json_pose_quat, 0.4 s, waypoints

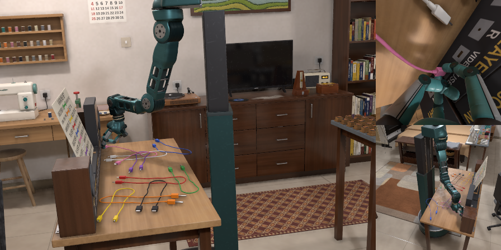R 476 -251 38, 54 10 -83, 82 17 55, 25, tips 0 30 107, 15 9 150, -13 7 148. Base. Camera -53 1838 628, 5 -97 -23, -100 -4 -5
{"arm": {"position": [0.476, -0.251, 0.038], "rotation": [0.187, 0.605, 0.742, 0.219], "gripper": 0.025, "thumb": [0.000, 0.030, 0.107], "index": [0.015, 0.009, 0.150], "middle": [-0.013, 0.007, 0.148]}, "base": [0.000, 0.000, 0.000]}

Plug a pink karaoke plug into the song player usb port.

{"arm": {"position": [0.497, -0.249, 0.040], "rotation": [0.192, 0.604, 0.742, 0.220], "gripper": 0.010, "thumb": [0.000, 0.029, 0.106], "index": [-0.003, -0.001, 0.139], "middle": [0.003, -0.001, 0.138]}, "base": [0.000, 0.000, 0.001]}
